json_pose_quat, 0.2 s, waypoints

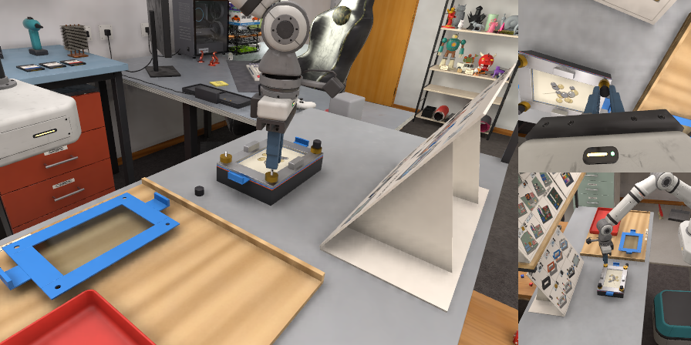R 620 272 90, 0 0 -100, 29 -96 0, 16. Base. Camera 881 -238 369, -44 77 -47, 85 52 6
{"arm": {"position": [0.620, 0.272, 0.090], "rotation": [0.001, 0.989, 0.145, -0.001], "gripper": 0.016}, "base": [0.000, 0.000, 0.000]}

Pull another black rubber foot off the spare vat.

{"arm": {"position": [0.659, 0.240, 0.096], "rotation": [0.000, 0.989, 0.148, -0.003], "gripper": 0.008}}
